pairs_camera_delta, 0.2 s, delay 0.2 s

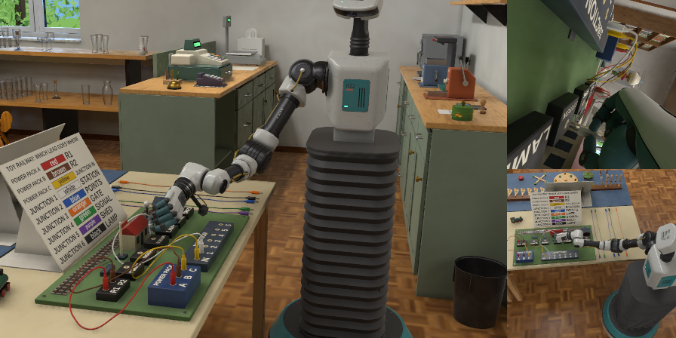R -287 159 1630, -83 51 -23, 40 25 -88, 1, tips 18 35 106, 19 56 108, 7 46 62, -10 43 56, -22 42 50. Base. Camera 1416, 2 -96 -26

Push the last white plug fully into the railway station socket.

position x=+3 y=+2 z=+2 grip=-1 thumb thumb_x=+0 thumb_y=+8 thumb_z=-3 index index_x=+1 index_y=-7 index_z=-4 middle middle_x=+0 middle_y=+0 middle_z=+0 ring ring_x=+0 ring_y=+0 ring_z=+1 little little_x=+0 little_y=+0 little_z=+0 | base forward=+0 left=+0 turn_left=+0.0
